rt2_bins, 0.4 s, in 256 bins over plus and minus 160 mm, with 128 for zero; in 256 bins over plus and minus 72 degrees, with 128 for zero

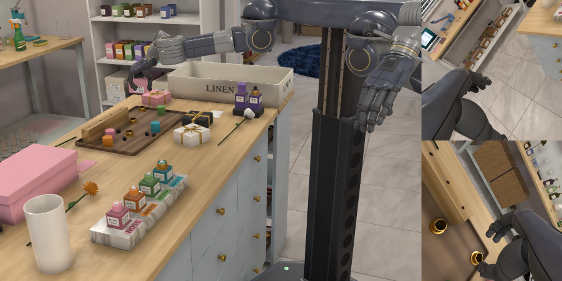R 229 -751 145, -19 -20 -96, 69 -72 1, 41, tips 15 18 124, 24 75 125, 6 74 125, -10 40 66, -22 40 59. L 356 400 350, 0 0 -100, -100 0 0, 96, tips 15 12 123, 21 -106 124, 4 -106 125, -13 -107 122, -28 -104 102. Base. Camera 1259 902 737, -59 -70 -40, -75 66 -3

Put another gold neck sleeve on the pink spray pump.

0 99 76 77 126 129 122 146 128 128 128 128 128 128 128 128 128 128 128 128 128 128 128 128 127 128 128 128 128 0 128 128 128 128 128 128 128 128 128 128 128 128 128 128 128 128 128 128
